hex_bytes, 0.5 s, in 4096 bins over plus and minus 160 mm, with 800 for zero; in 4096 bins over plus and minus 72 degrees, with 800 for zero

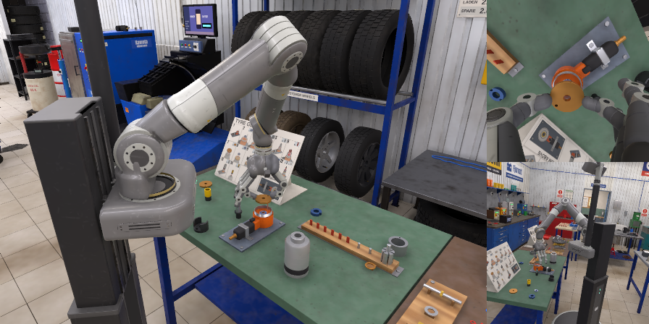R 58 630 1107, -1 100 0, -100 -1 -5, 48, tips 0 -38 161, 30 94 176, 0 33 163, -30 95 176. Base. Camera 752, -1 40 91, 100 2 0

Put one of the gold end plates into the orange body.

7F77F9832800800800C87800800800800800800800800800800800800800800800
